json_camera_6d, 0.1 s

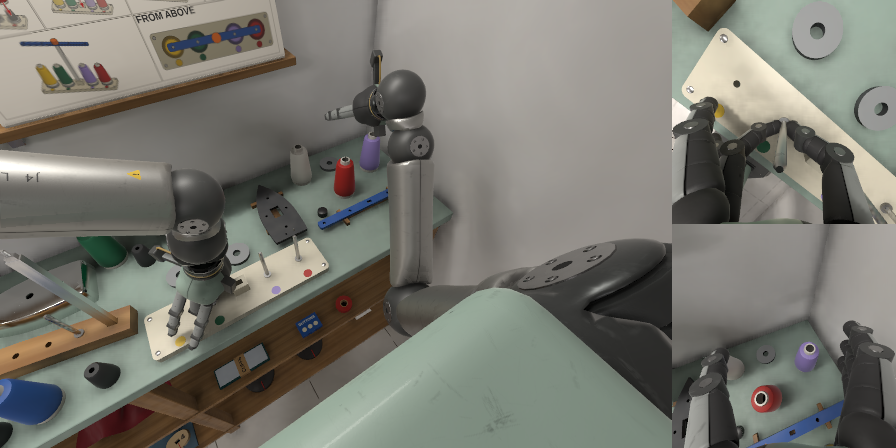R 60 -259 696, -18 -25 95, 97 -18 14, 126, tips 0 -75 145, 23 74 147, 0 74 147, -23 74 147. L -246 147 592, -25 57 79, 37 -70 62, 1, tips 0 10 143, 23 -80 145, 0 -9 145, -23 -84 143. Base. Camera 590, 0 -62 -78
{"right": {"position": [0.060, -0.259, 0.696], "rotation": [-0.135, -0.951, -0.278, 0.974, -0.179, 0.138], "gripper": 0.126, "thumb": [0.000, -0.075, 0.145], "index": [0.023, 0.074, 0.147], "middle": [0.000, 0.074, 0.147], "ring": [-0.023, 0.074, 0.147]}, "left": {"position": [-0.246, 0.147, 0.592], "rotation": [-0.895, -0.444, 0.036, 0.369, -0.695, 0.617], "gripper": 0.001, "thumb": [0.000, 0.010, 0.143], "index": [0.023, -0.080, 0.145], "middle": [0.000, -0.009, 0.145], "ring": [-0.023, -0.084, 0.143]}, "base": [0.000, 0.000, 0.000]}

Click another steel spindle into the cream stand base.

{"right": {"position": [0.059, -0.259, 0.696], "rotation": [-0.136, -0.951, -0.278, 0.974, -0.180, 0.137], "gripper": 0.126, "thumb": [0.000, -0.075, 0.145], "index": [0.023, 0.074, 0.147], "middle": [0.000, 0.074, 0.147], "ring": [-0.023, 0.074, 0.147]}, "left": {"position": [-0.248, 0.146, 0.590], "rotation": [-0.896, -0.443, 0.035, 0.369, -0.696, 0.616], "gripper": 0.000, "thumb": [0.000, -0.012, 0.131], "index": [0.023, -0.080, 0.145], "middle": [0.000, 0.025, 0.124], "ring": [-0.023, -0.088, 0.139]}, "base": [0.000, 0.000, 0.000]}
